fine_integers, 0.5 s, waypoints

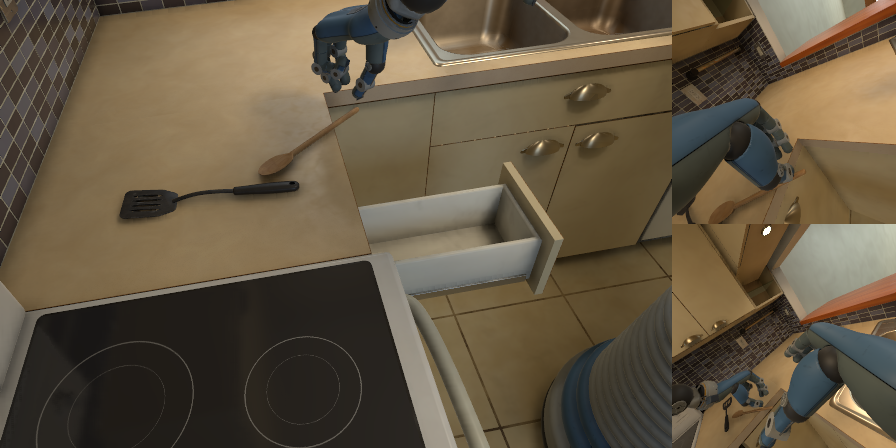R 730 -141 1151, 28 88 -38, 96 -24 15, 154, tips 26 -17 196, 37 167 199, 7 168 200, -22 168 194. L 911 129 991, 17 -5 -98, -98 8 -18, 23, tips 26 -50 198, 42 -99 199, 11 -99 199, -19 -65 107. Camera 360 912 1535, 44 -55 -71, -82 -57 -5
72994,-14102,115092,-16785,-14471,-12639,15360,2631,-1731,19637,3711,16702,19851,696,16783,19960,-2207,16841,19372,91148,12944,99146,-20522,22373,-2304,2290,2615,-5047,19757,4163,-9945,19934,1096,-9908,19926,-1856,-6459,10681

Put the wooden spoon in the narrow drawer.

73009,-14078,115086,-16784,-14468,-12631,15360,2630,-1731,19637,3712,16702,19851,695,16783,19960,-2208,16840,19372,91099,13733,92968,-21294,23330,-255,2293,2586,-5010,19764,4158,-9884,19955,1094,-9934,19937,-1859,-6458,10695
